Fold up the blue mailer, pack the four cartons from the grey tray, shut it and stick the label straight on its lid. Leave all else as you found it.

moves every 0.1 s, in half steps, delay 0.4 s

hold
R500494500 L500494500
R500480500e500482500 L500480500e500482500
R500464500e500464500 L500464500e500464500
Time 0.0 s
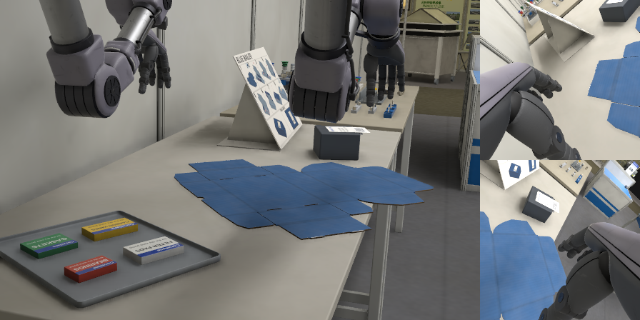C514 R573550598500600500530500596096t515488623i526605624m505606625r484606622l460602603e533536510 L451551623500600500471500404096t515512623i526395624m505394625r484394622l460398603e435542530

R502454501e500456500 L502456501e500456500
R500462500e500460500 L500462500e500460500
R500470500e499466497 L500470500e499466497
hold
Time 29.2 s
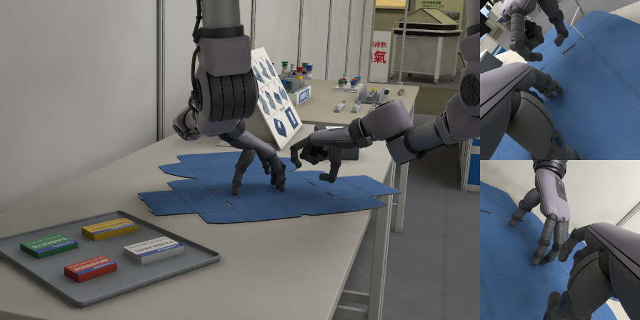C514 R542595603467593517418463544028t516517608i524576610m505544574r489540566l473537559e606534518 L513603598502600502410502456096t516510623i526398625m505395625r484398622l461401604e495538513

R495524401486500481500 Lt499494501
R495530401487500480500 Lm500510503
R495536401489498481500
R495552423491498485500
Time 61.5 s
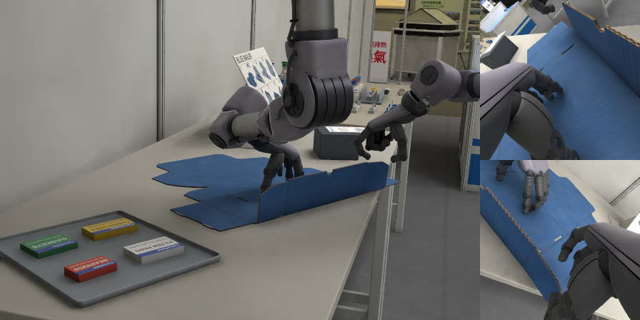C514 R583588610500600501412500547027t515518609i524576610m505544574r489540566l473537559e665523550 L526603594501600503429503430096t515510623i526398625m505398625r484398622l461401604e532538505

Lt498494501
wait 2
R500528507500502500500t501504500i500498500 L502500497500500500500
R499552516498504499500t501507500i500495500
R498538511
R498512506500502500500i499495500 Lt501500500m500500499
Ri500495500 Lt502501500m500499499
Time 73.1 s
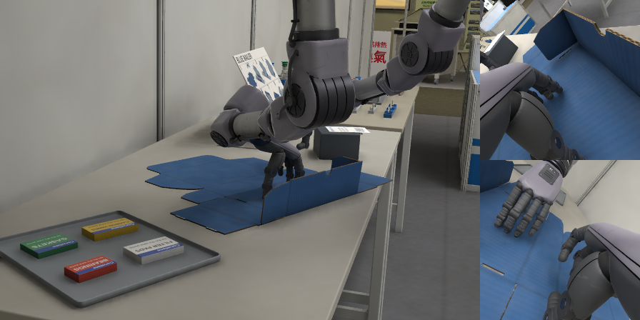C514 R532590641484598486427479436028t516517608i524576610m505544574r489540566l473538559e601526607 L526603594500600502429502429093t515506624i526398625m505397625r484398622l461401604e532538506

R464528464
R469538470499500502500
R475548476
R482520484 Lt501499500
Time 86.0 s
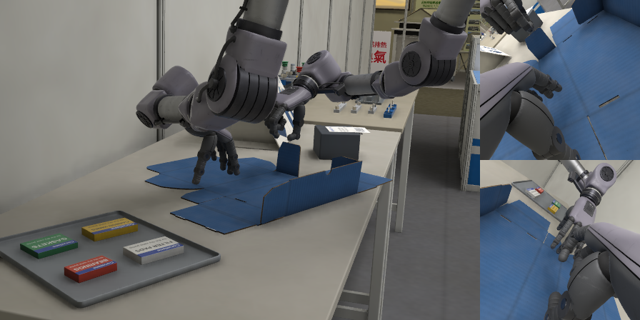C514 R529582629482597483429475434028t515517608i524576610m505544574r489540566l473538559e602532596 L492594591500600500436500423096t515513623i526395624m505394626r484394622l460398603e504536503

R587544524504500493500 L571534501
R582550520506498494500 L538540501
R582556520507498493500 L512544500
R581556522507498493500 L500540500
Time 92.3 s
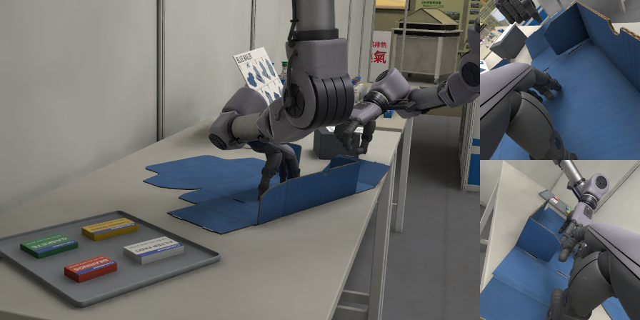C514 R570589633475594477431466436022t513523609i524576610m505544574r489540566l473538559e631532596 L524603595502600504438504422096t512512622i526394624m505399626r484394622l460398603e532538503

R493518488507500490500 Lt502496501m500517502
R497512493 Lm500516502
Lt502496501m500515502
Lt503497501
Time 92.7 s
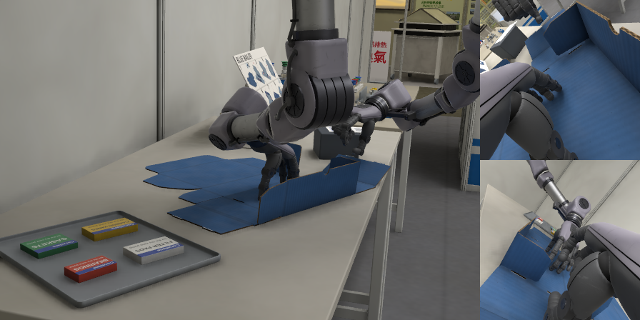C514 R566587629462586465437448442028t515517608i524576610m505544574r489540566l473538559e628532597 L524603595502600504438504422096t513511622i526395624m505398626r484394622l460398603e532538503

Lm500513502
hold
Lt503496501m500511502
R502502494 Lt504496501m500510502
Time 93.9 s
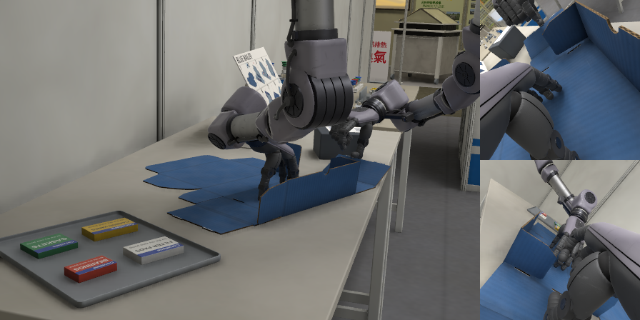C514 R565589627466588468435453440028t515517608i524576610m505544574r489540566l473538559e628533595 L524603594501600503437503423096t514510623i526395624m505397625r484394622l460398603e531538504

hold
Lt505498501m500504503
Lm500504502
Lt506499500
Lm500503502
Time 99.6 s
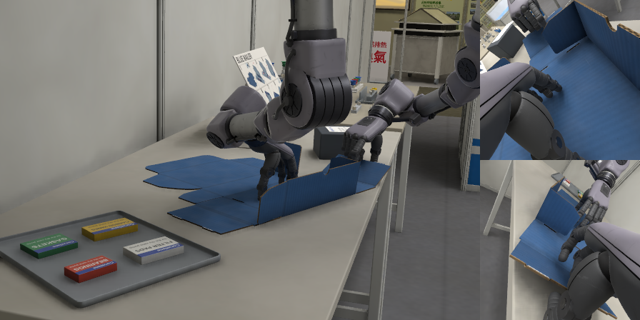C514 R577601640486598487428481433028t515517608i524576610m505544574r489540566l473538559e631530601 L523603594500600502436502423096t516509623i526395624m505393625r484394622l460398603e531538504

R485474478500500500500 Lt505500501
R484478477
R482484476 Lm500495501
R483488479 Lm500495501
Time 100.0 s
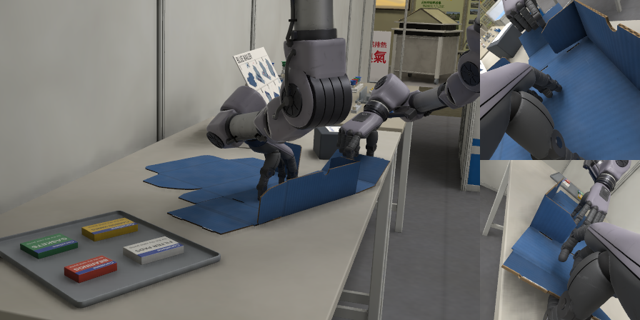C514 R573598636487598488428482433028t515517609i524576610m505544574r489540566l473538559e631532596 L523603594500600502436502423096t516509622i526395624m505393625r484394622l460398603e531538504

R486492481
R492496487 Lt505499500
Lt505499500
hold
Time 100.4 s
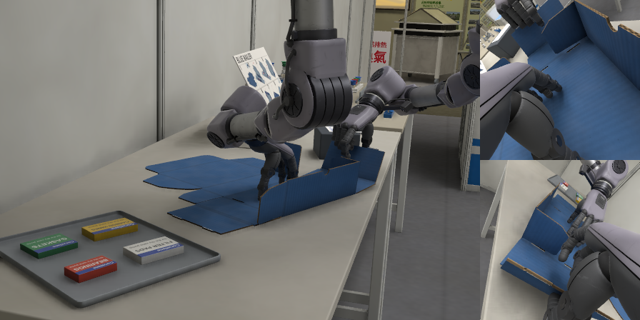C514 R570593632487598488428483433028t515516609i524576610m505544574r489540566l473538559e632533592 L523603594500600502436502423096t516509623i526395624m505394625r484394622l460398603e531538504

R502502497t500501499
Lt505499501
hold
Rt500501500
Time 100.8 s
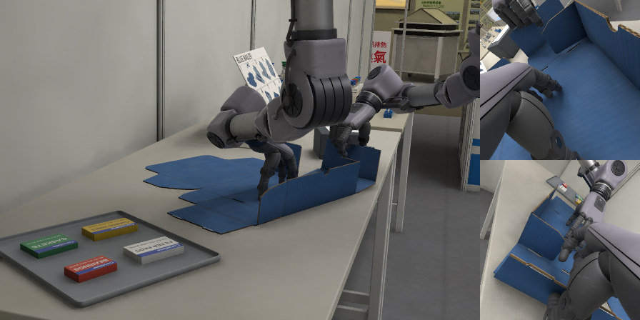C514 R567592630487598488428483433028t516516609i524576610m505544574r489540566l473538559e631534591 L523603594500600502436502423096t516509623i526395624m505394625r484394622l460398603e531538504

hold
Lt505500500
Lm500494501
hold
Lt504500500
Lm500494500
Rt500501501
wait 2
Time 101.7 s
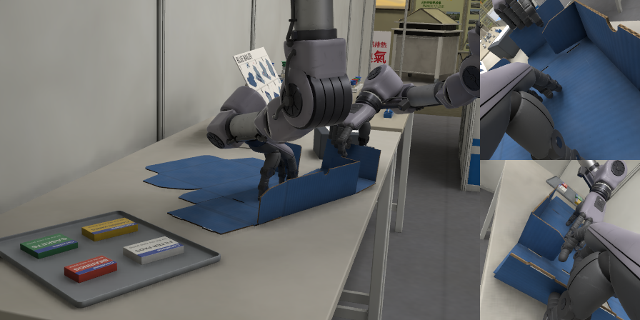C514 R567592630487598488428482433028t516517608i524576610m505544574r489540566l473538559e631534591 L523603594501600503436502423096t516509623i526395624m505394626r484394622l460398603e531538504

Rt500502500
hold
Rt500503500 Lt504500500
hold
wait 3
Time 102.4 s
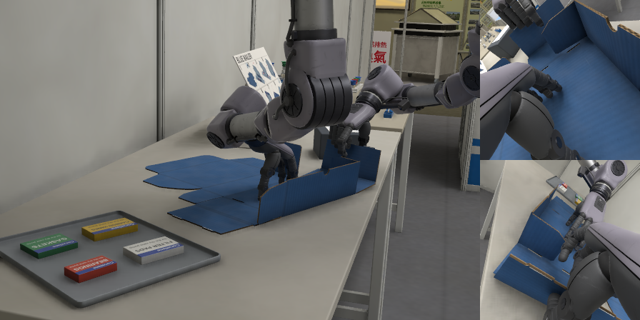C514 R567592630487598488428482433029t515516609i524576610m505544574r489540566l473538559e631534591 L523603594500600502437502423096t516508623i526395624m505393625r484394622l460398603e531538504

Rt500502499
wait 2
Rt500502500
Ri500498500
R501502498502500497500i500495500
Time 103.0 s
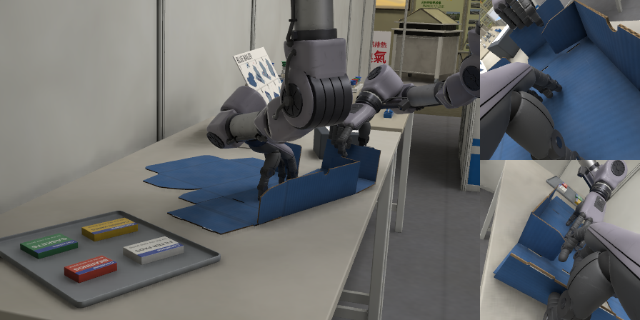C514 R567592630487598488428482433028t516517608i524576610m505544574r489540566l473538559e631534591 L523603594500600502437502423096t516509623i526395624m505393625r484394622l460398603e531538504

R501500498503498495500t500501500
Ri500495500
Ri500495500
Ri500495500
Ri500495500
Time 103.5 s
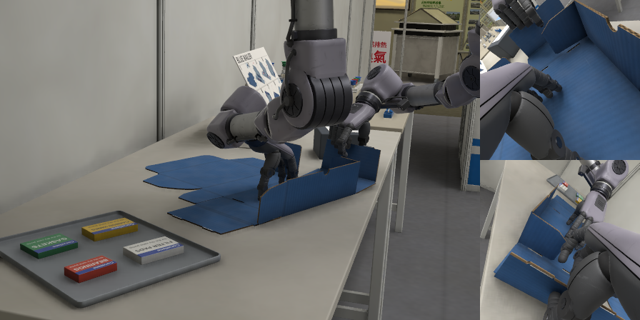C514 R567592630489599489427484433026t516517608i523573610m505544574r489540566l473538559e631534591 L523603594500600502437502423096t516509623i526395624m505394625r484394622l460398603e531538504

Ri500495500
Ri500495500
Ri500495500
Ri500495500
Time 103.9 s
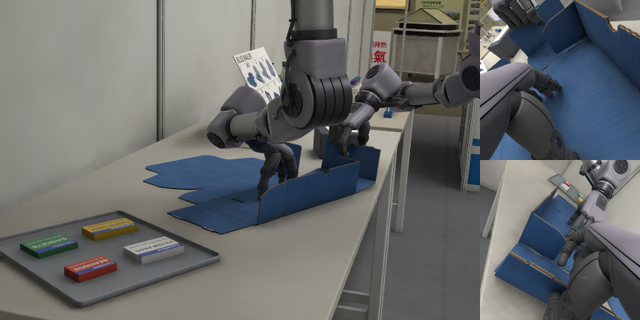C514 R567592630489599489428485432023t516517608i523568610m505544574r489540566l473538559e630534591 L523603594500600502437502423096t516509623i526395624m505393625r484394622l460398603e531538504

Ri500495500
Ri500495500 Lm500495500
Ri500495500
Ri500495500
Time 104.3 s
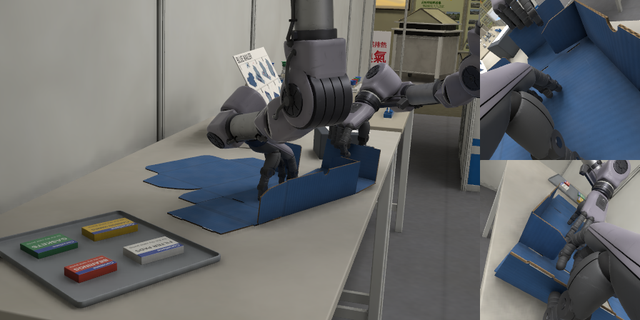C514 R567592630489599489428485432020t516518608i522561610m505544574r489540566l473538559e630534591 L523603594500600502437502423096t516509623i526395624m505393625r484394622l460398603e531538504

Ri500495500
Rt500502500i500500499
Rt500508499i500496497m500500499r500500499l500500499
Rt501517497i499490492m500500497r500500497l500500498
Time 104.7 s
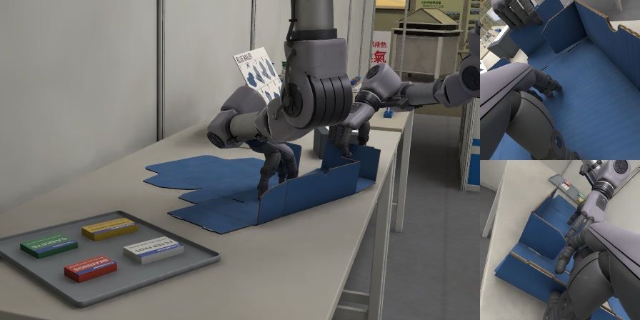C514 R567592630489599489428485432017t516518608i522556610m505544574r489540566l473538559e630534591 L523603594500600502437502423096t516509623i526395624m505394625r484394622l460398603e531538504

Rt502523493i499483487
Rt502521493i499486489m500500497r500500497l500500498
Rt502522490i499487492m500500497r500500497l500500498
Rt502526487i499486492m500500497l500500498
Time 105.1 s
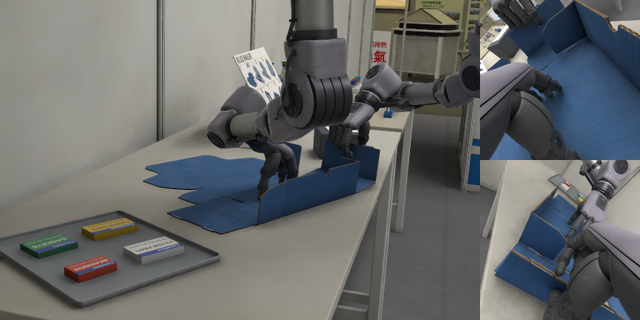C514 R567592630489599489428485432011t516521608i521551608m505544574r489540565l473538559e630534591 L523603594500600502437502423096t516509623i526395624m505394625r484394622l460398603e531538504

Rt503526486m500500497r500500497l500500498 Lm500494501
R499502494500498500500i499486489m500500497r500501497l500500498
Rt503526484i499486487m500500497l500501498
Rm500500497r500501497l500501498
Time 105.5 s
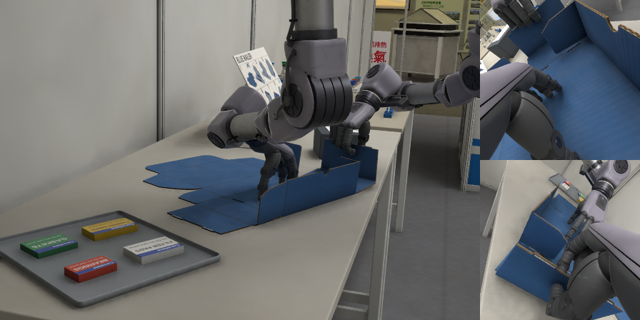C514 R568592630490599490428485432001t517528609i521543603m505544570r489540562l473538556e631534591 L523603594500600502437502423096t515509623i526395624m505394625r484394622l460398603e531538504

hold
Ri499485486m500501498r500501498l500501498
hold
hold
hold
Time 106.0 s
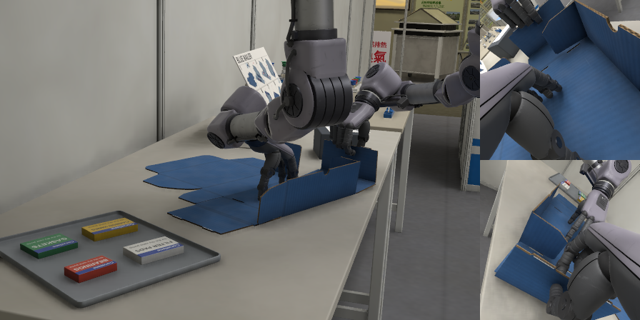C514 R568592630490599490428486432000t516528611i520542605m505544566r488541558l473538554e630534591 L523603594501600502437502423096t516509623i526395624m505394625r484394622l460398603e531538504

Lm500493500
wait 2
R495490490498498503500
R489474483497498505500
R480462475493498507500
R471456467492498509500
R464458460492498509500
R457464453492498509500i499482482m500500499r500501500l500501499
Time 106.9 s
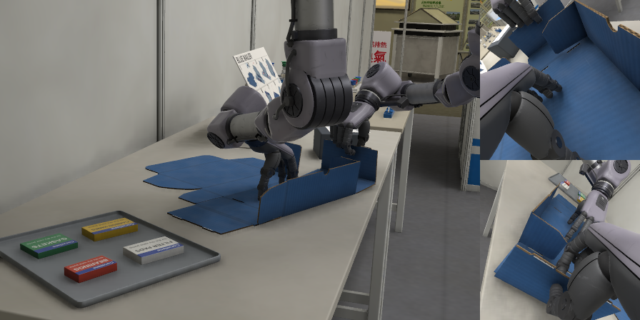C514 R567591630489599490428485433000t516528611i520542605m505545564r488542556l472540551e631534590 L523603594500600502437502423096t516509623i526395624m505394625r484394622l460398603e531538504

R453472448491498511500 Lm500492500
R451482447489498510500t502525485i498479478
R448492444489498510500 Lm500492500
R450500445489498510500t502523488i498476476
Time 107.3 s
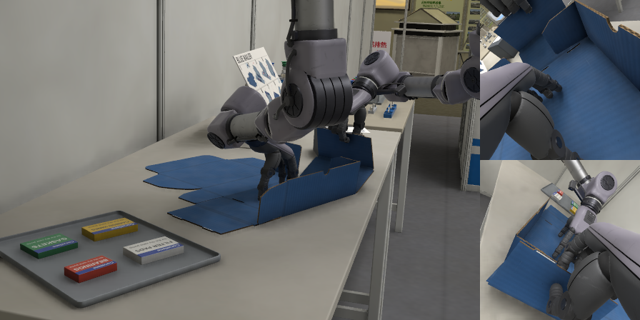C514 R562581625485598486428480433002t516528611i521545608m505545564r488542556l472540551e630535587 L523603594501600503437502423096t515510623i526395624m505394625r484394622l460398603e531538504

R469504463t502520491 Lm500492500
hold
Rt502520492i498475473
hold
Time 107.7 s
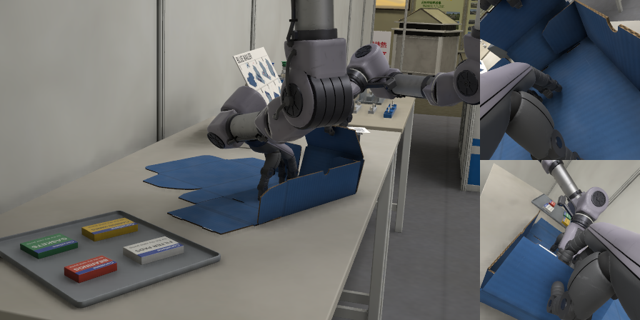C514 R552575614480596482430473434001t517531608i521550610m505545563r488543556l472541550e624537580 L523603594500600502437502423096t515509623i526395624m505394625r484394622l460398603e531538504

Rt502520493i498475472
hold
hold
Rt501517495i498478478
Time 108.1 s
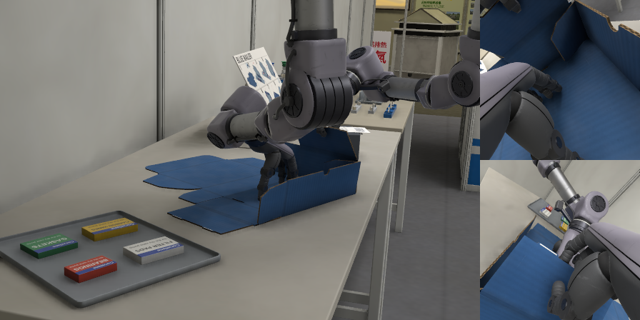C514 R548575610479596480430470435002t516531607i521550611m505545563r488543556l472541550e621538577 L523603594500600502437502423096t516509623i526395624m505394625r484394622l460398603e531538504

Rt500511504i499487494m500497509r500498503l500499501
Rt499492516i501515514m500502533r501494522l502493511
Rt498473518i503536517m500533557r500514555l501497537
Rt497461512i504544510m500559552r496555562l496526555
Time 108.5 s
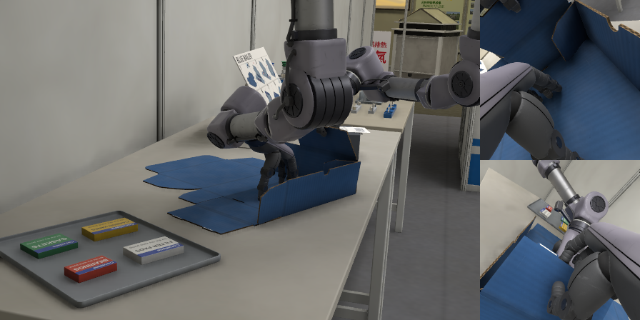C514 R548575610478595479430470435002t516530607i521549611m505545563r488543556l472541550e621538577 L523603594500600502437502423096t516509623i526395624m505394625r484394622l460398603e531538504

Rt500465502i503535501m500560529r495562543l488561544
Ri502519497m500541507r496547513l487561519
Rt501491498i501511497m500516500r498520500l491541497
Rm500504500r499510499 Lm500493501
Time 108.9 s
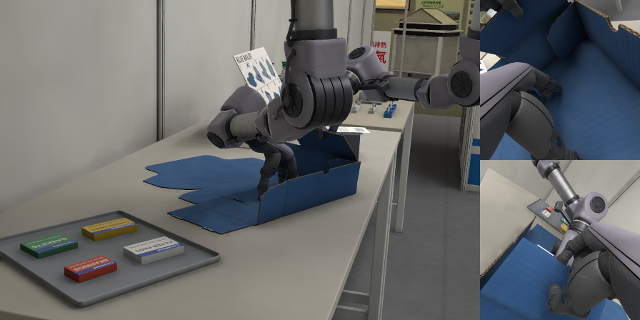C514 R548575610478595479431470435017t515524621i522565625m505546596r489536580l474533563e621538577 L523603594500600502437502423096t516509623i526395624m505393625r484394622l460398603e531538504

Rt501500500m500499500r499508499l498507496
Rt501501500
Rl500502499 Lm500493500
hold
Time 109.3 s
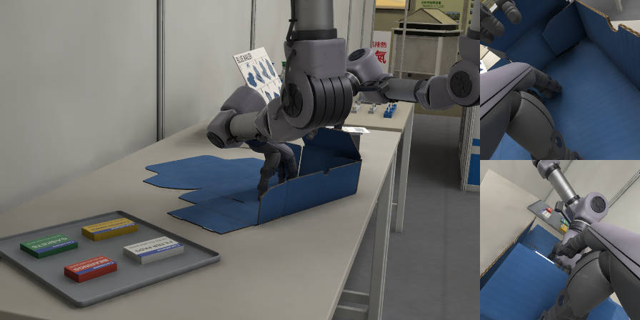C514 R548576610478595478431469435096t515488623i525598627m505608625r485599623l462595607e621538577 L523603594500600502437502423096t516509623i526395624m505393625r484394622l460398603e531538504

Rt501502501
Rt501503501
hold
Rt501502500
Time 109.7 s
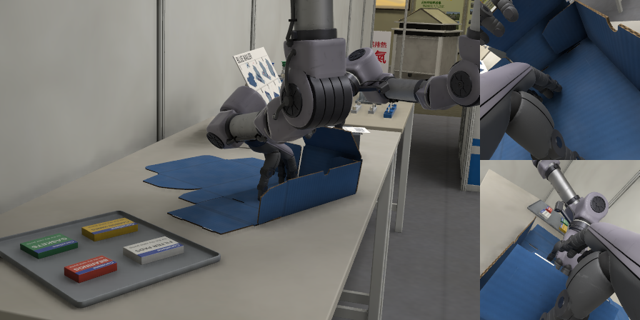C514 R548576610478595479431469435096t515487622i526605624m505607625r484606622l461600604e621538577 L523603594501600503437502423096t516508623i526395624m505393626r484394622l460398603e531538504

Rt501502500
Lm500494499
Rt501502501
Rt501503501
hold
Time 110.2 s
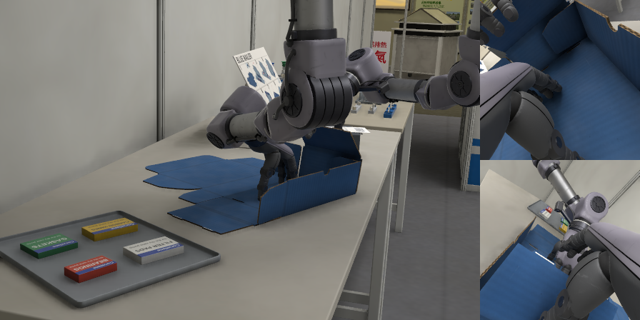C514 R548576610478595479431469435096t515488623i526605624m505607625r484607622l460602603e621538577 L523603594501600503437502423096t516508623i526395624m505393626r484394622l460398603e531538504

hold
Rt501502500
hold
hold
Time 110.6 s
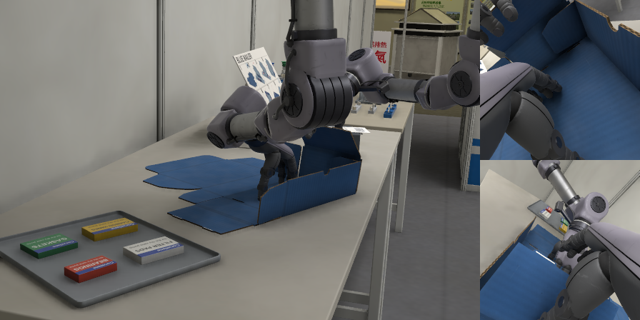C514 R548576610478595478431469435096t515489623i526605624m505607625r484607622l460602603e621538577 L523603594500600502437502423096t516509623i526395624m505393625r484394622l460398603e531538504

hold
hold
R495474492 L497494483m500495500
R490446486 L484460477496500499500
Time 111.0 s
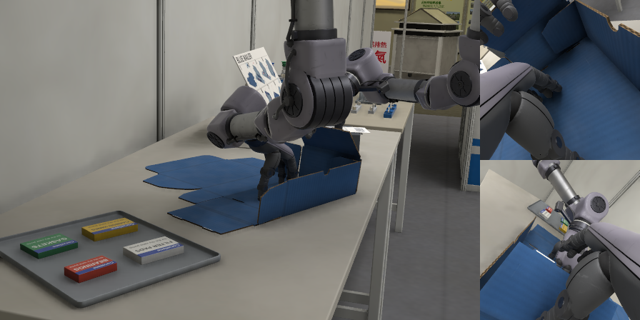C514 R548576610478595478431469435096t516491623i526605624m505607625r484607622l460602603e621538577 L523603594500600502437502423096t516509623i526395624m505393625r484394622l460398603e531538504

R485434483 L457442481t499502500m500502500
R484438487 L434450481497502501500t496503500m500505500
R491464492 L422464480t496503500
Rt499499501 L418474480500502500500
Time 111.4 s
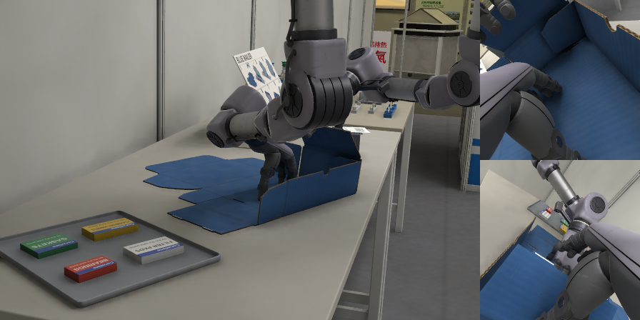C514 R548575610478595478431469435096t516491623i526605624m505607625r484607622l460602603e620538577 L523603593500600501437501423096t517508623i526395624m505391625r484394622l460398603e531538503

R500502500t499497500 L414478477
Rt499497500 L419480478
L453488488
L486496496
